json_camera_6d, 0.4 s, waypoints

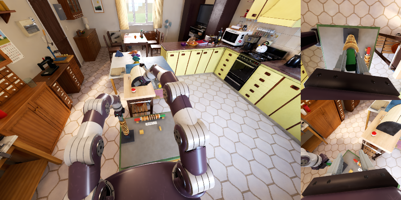R -96 -137 798, -59 21 78, 56 -59 58, 50. L -253 153 869, 0 71 71, -5 -71 71, 28. Base. Camera 1102, 0 -71 -71
{"right": {"position": [-0.096, -0.137, 0.798], "rotation": [-0.579, -0.782, -0.232, 0.560, -0.588, 0.584], "gripper": 0.050}, "left": {"position": [-0.253, 0.153, 0.869], "rotation": [-0.999, 0.029, -0.035, -0.046, -0.707, 0.706], "gripper": 0.028}, "base": [0.000, 0.000, 0.000]}

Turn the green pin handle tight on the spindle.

{"right": {"position": [-0.096, -0.137, 0.798], "rotation": [-0.579, -0.782, -0.232, 0.560, -0.588, 0.584], "gripper": 0.050}, "left": {"position": [-0.253, 0.148, 0.865], "rotation": [-0.999, 0.030, -0.035, -0.046, -0.706, 0.706], "gripper": 0.052}, "base": [0.000, 0.000, 0.000]}
